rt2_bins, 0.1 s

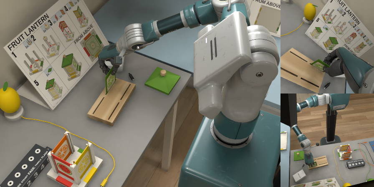R 554 -374 116, 0 -1 -100, 100 3 0, 5, tips 15 36 124, 24 55 125, 6 56 125, -10 40 66, -21 39 59. Base. Camera 40 424 1092, 28 -58 -76, -90 -43 0

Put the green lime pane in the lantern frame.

0 128 128 128 128 128 128 254 128 129 128 128 126 128 128 127 128 128 128 128 128 128 128 128 128 128
